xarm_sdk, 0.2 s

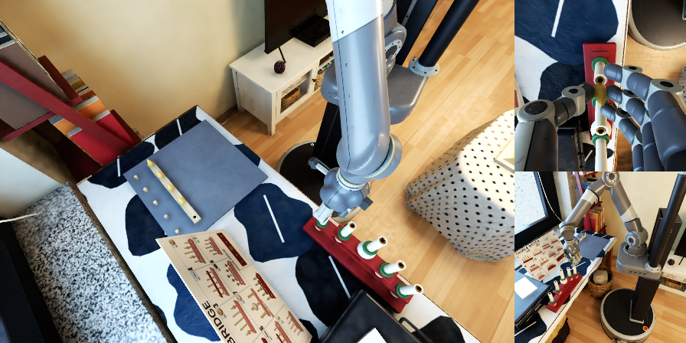R 494 117 202, -1 0 -100, -97 26 1, 13, tips 0 -19 176, 30 13 178, 0 17 178, -30 12 178. Base. Camera 792 99 831, -39 -30 -87, -55 83 -4
arm.set_servo_cartesian([493.5, 117.3, 202.3, 179.5, -0.2, -105.2])
arm.set_gripper_position(73)
arm.move_thumb(0.0, -19.0, 175.6)
arm.move_index(30.3, 12.6, 177.7)
arm.move_middle(0.0, 17.4, 178.4)
arm.move_ring(-30.3, 11.9, 177.8)
base.move(0.0, 0.0, 0.0)

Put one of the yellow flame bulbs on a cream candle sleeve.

arm.set_servo_cartesian([492.6, 117.1, 192.2, 179.7, -0.1, -105.2])
arm.set_gripper_position(0)
arm.move_thumb(0.0, -15.8, 175.0)
arm.move_index(30.3, 12.5, 177.7)
arm.move_middle(0.0, 12.0, 176.7)
arm.move_ring(-30.3, 11.7, 177.8)
base.move(0.1, 0.0, 0.0)
